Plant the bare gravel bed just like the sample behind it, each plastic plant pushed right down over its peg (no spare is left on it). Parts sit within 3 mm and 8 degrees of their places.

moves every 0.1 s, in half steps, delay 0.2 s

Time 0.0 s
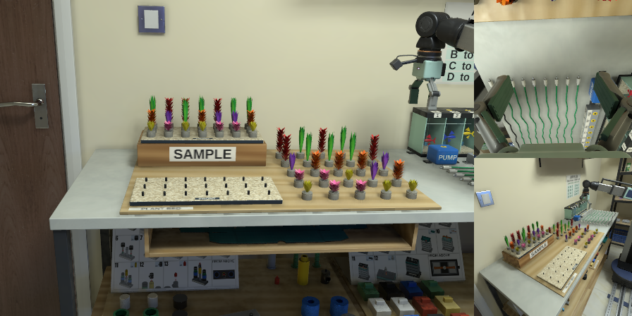C517 R633558578500600500490500600096e647507558

hold
B504500500
B515500500
B530500500
B544500500
B554500500
B558500500
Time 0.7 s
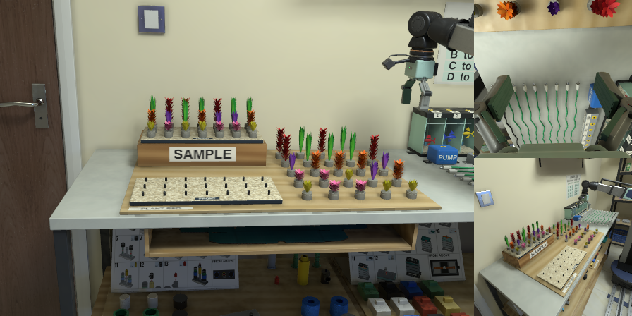C517 R622558577500600500490500600096e635507557

B557500500
B553500500
B544500500
B532500500
B517500500
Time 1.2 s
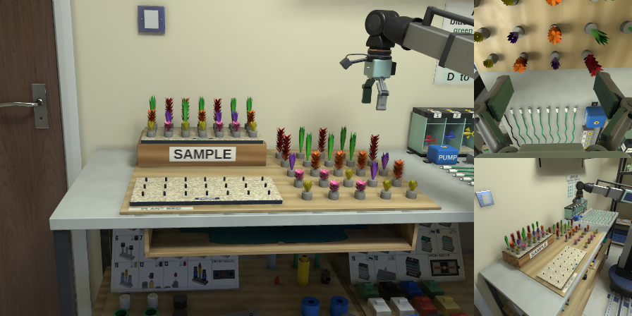C517 R592558574500600500490500600096e606507554

hold
hold
hold
hold
hold
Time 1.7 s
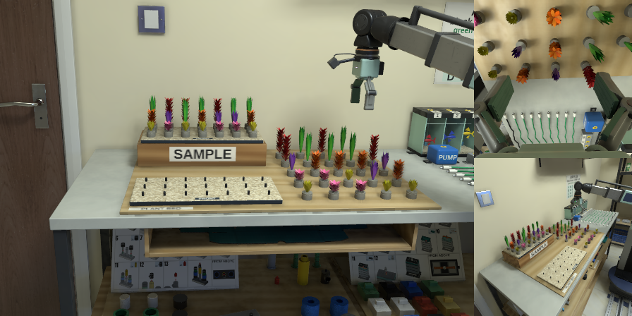C517 R589558574500600500490500600096e602507553

hold
R487504482502514503500
R472506466503528508500
R455510443504540510500
R442512430505546511500
R435516418505546511500
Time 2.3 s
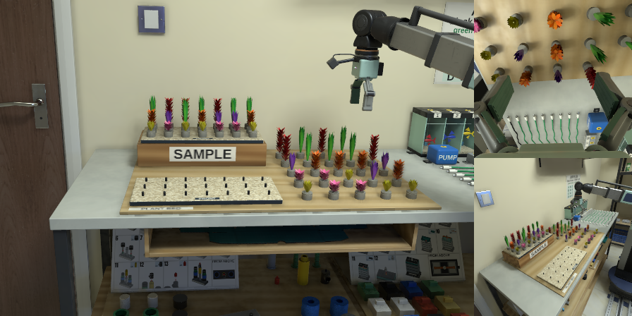C517 R586559571498600501498499600096e601508549

R430516414505548511500
R430516412505546511500
R429516413506546513500
R430516412506546513500
R429516413506548513500
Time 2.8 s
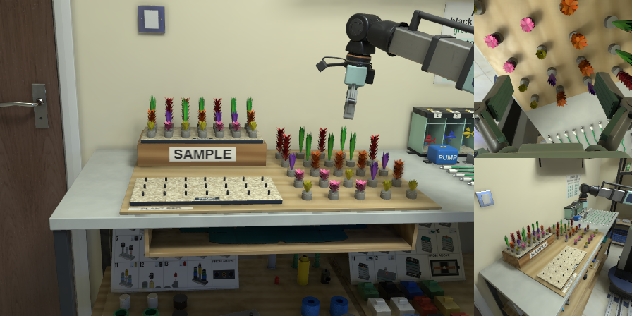C517 R573562555492599506530496595096e593511531

R429516413503548512500
R430516414503548512500
R433516417503546512500
R439516422506546513500
R448512436506546513500
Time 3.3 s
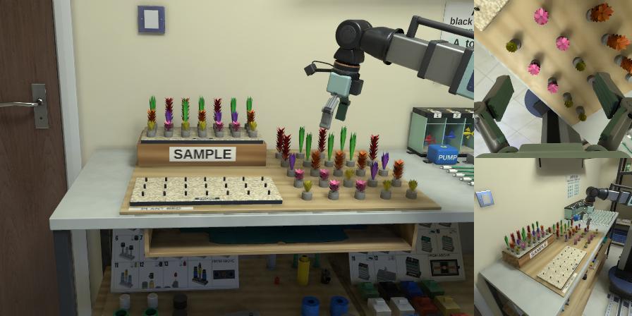C517 R559565538487598513559497580096e585515513

R459510450505544511500
R475504468503532508500
R487502482501518506500
hold
hold
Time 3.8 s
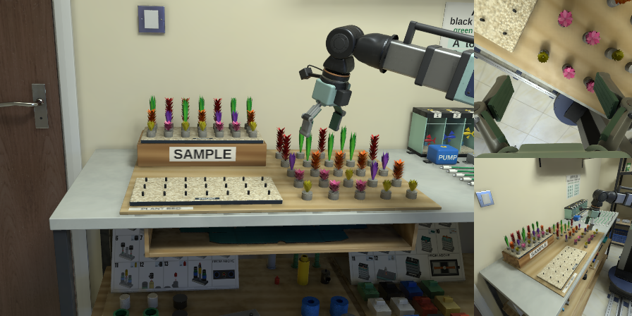C517 R551567527485597521579499561096e580517501

hold
hold
R496520500494494494465
R490544499489486490460
R485572498484480486460
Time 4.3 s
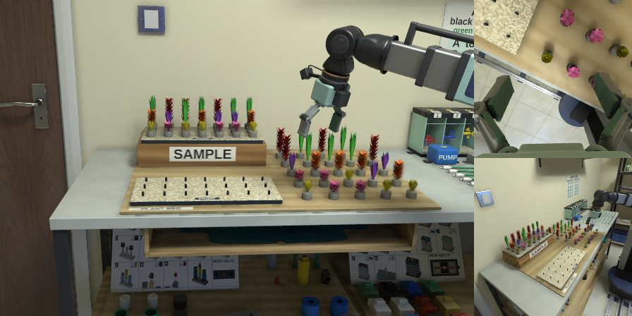C517 R550567526485597520580500560096e580517501

R482592497483478485460
R482600497482478483478
R483600496482476483500
R487586499482476483500
R492568498483478485500
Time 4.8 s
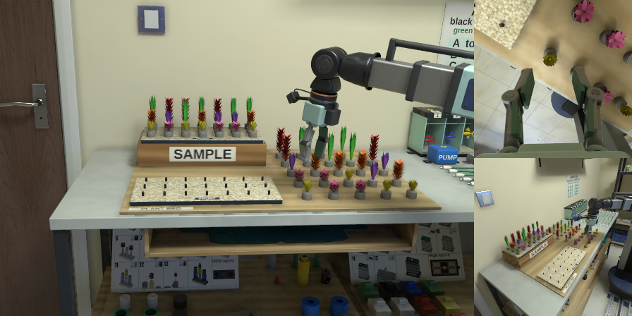C517 R547584526493599508571499571049e572530508

R494544499488484489500
hold
hold
hold
hold
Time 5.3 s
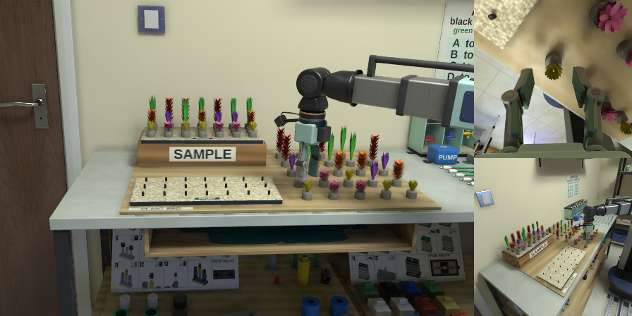C517 R546593525500600500563500578049e567537512

R503518498
R505536497
R505552497
R502556499
R500548500
R500534500
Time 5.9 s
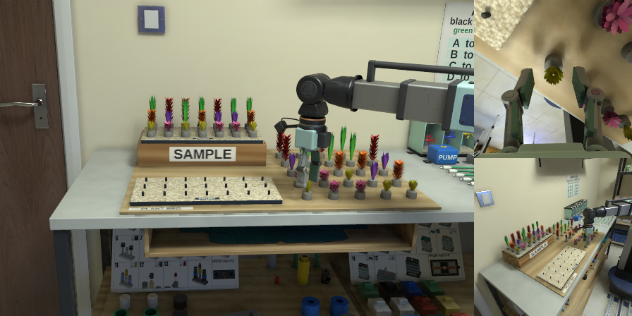C517 R546599525500600500563500578049e567542511

hold
hold
hold
R500500500500500500471
hold
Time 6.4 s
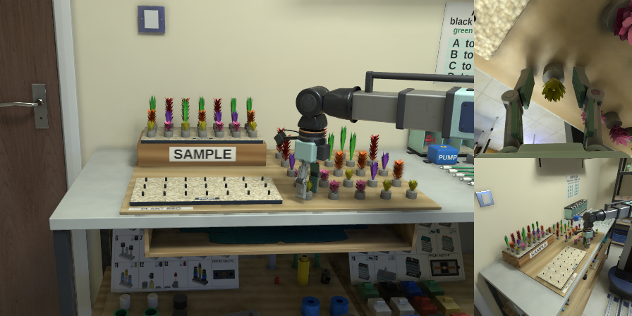C517 R546604525500600500563500578049e567546511

hold
hold
hold
hold
R498496501
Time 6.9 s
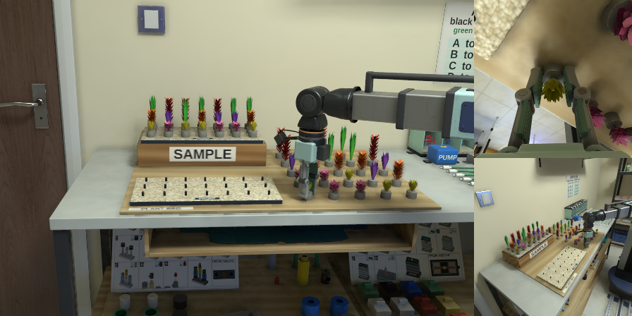C517 R546604525500600500563500578026e567546511

R493478500
R480454498
R456440494
R432436493
R406442490
R388450488
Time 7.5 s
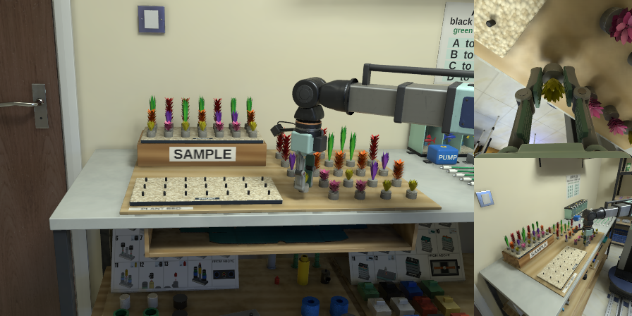C517 R541596524500600500563500578026e562539511

R376460486
R366470485
R361478486
R358484485
R360490484
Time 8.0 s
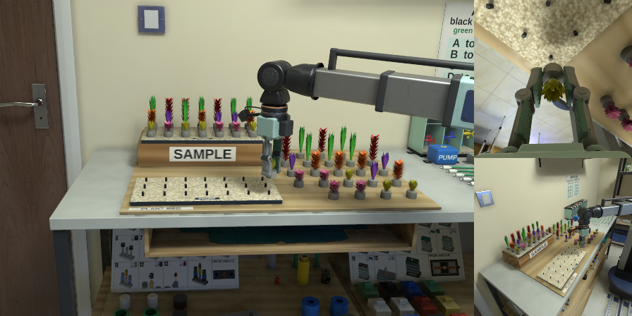C517 R517588522500600500563500578026e539533510

R360492484
R358496485
R358496485
R358498485
R357498483
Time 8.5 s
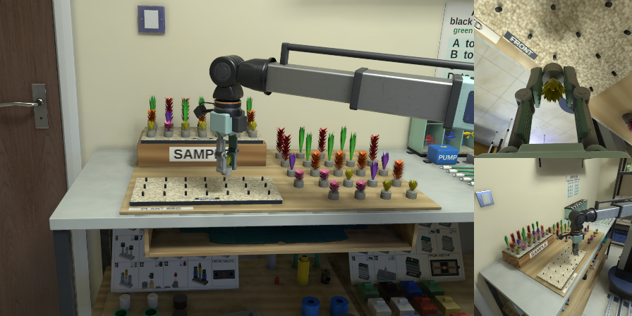C517 R489587519500600500563500578026e512531509

R358498485
R357500483
R361500486
R367502484
R387504486
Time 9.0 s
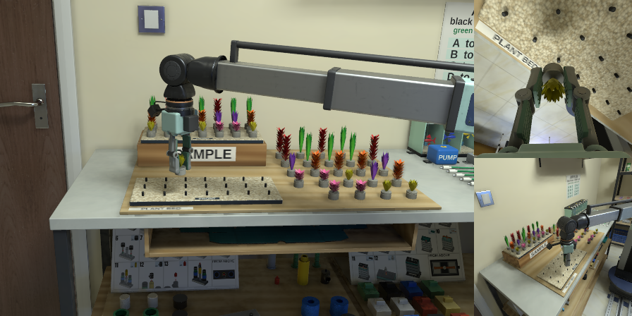C517 R461587516500600500563500578026e485531507

R411506490
R445504495
hold
hold
R497500499
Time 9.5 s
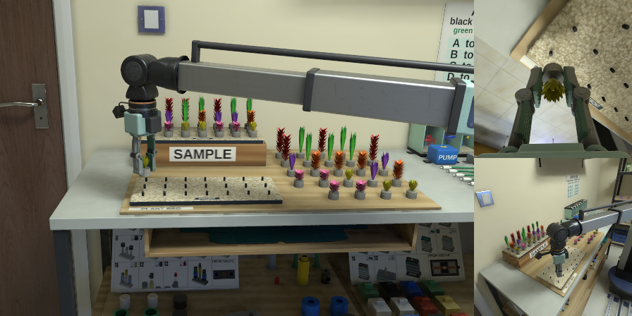C517 R445587514500600500563500578026e468531506

hold
hold
R498518501
R498536504
R498550504
R499554503
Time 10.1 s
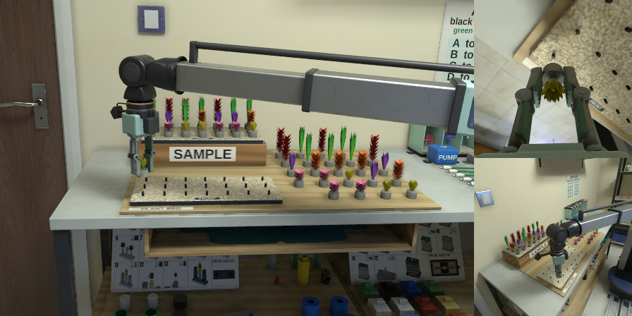C517 R444589514500600500563500578026e468533506

R500548500
R500540500
R500536500
R500534500
R500526500
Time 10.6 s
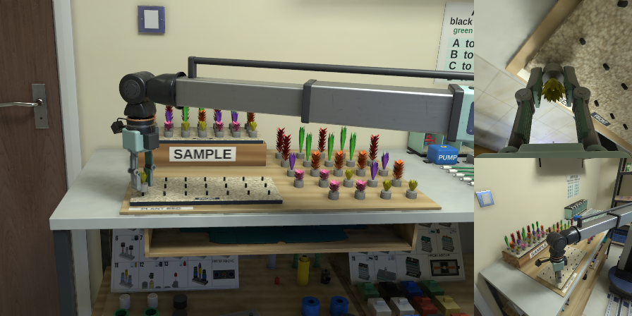C517 R444599514500600500563500578026e468541507

hold
hold
hold
R500508500500500500518
hold
hold
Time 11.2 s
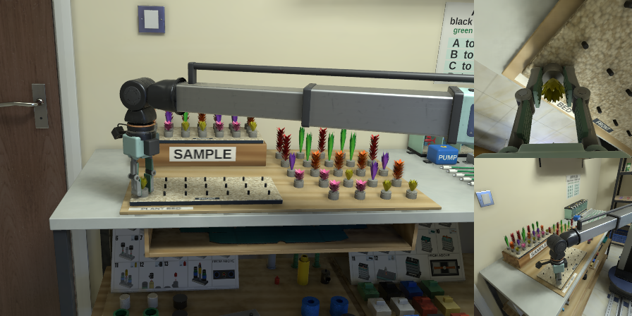C517 R444601514500600500563500578026e468544507

hold
R500478500
R500446500
R506414501
R515396505
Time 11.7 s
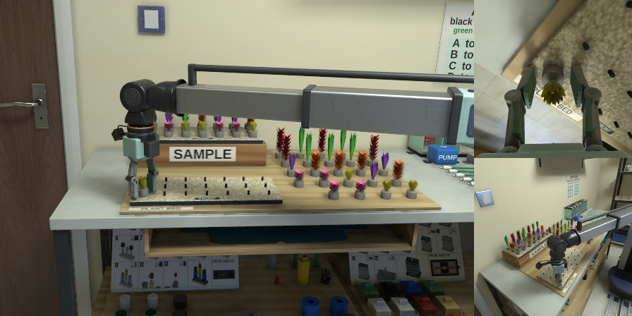C517 R444601514500600500563500578044e468542507

R532400510500500500503
R554412518
R580434525500500500505
R601454533
R620476540
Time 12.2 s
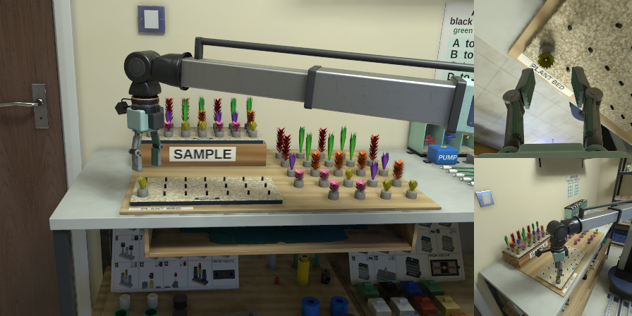C517 R450582516500600500563500578049e475526508

R631492543
R638504543
R642512545
R642514545
R640516547
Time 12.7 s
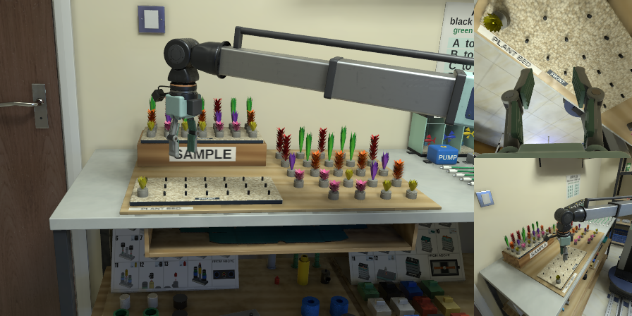C517 R474578524499600500563500578049e500524515

R640516547
R640516547
R642518545
R642520545
R640522547
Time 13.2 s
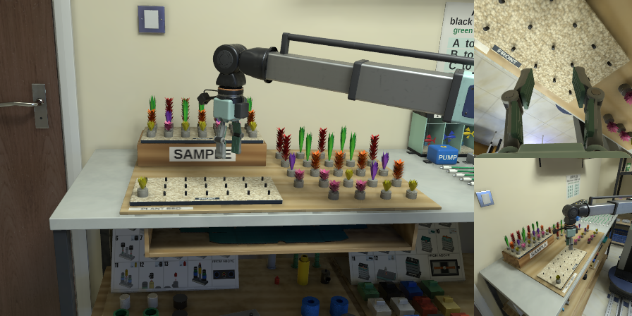C517 R501582533499600500563500578049e526527522

R640524547
R636528544
R634534544
R618540537
R592546530
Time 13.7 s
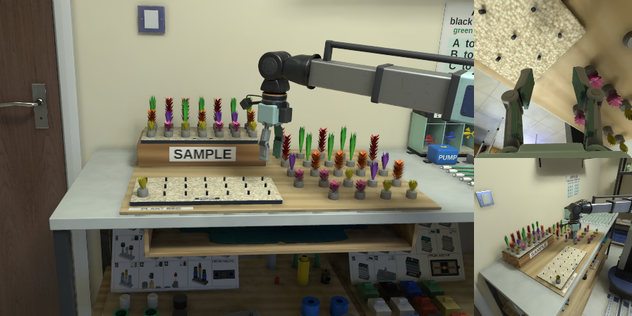C517 R529586542499600500563500578049e552531529

R561540518
R532526510
hold
hold
hold
